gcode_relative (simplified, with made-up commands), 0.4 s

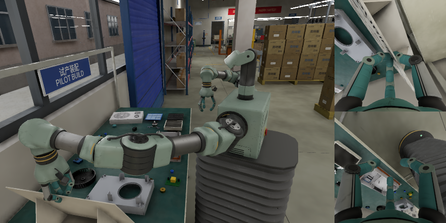R 324 -343 1048, 0 0 -100, -63 78 0, 53, tips 0 -34 147, 30 17 147, -30 17 147. L 456 633 1057, 4 -8 -100, -33 94 -9, 1, tips 0 13 147, 6 -4 145, -5 -4 146. Base. Camera -123 911 1545, 48 -80 -36, -86 -50 -3

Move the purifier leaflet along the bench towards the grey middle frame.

T2 G91 G1 X0.2 Y-0.3 Z0.5 A-0.4 B-0.1 C0.0 S3.2
T2 M100 (index) 2.7 -0.1 -0.4
T2 M100 (middle) -2.8 -0.7 0.9
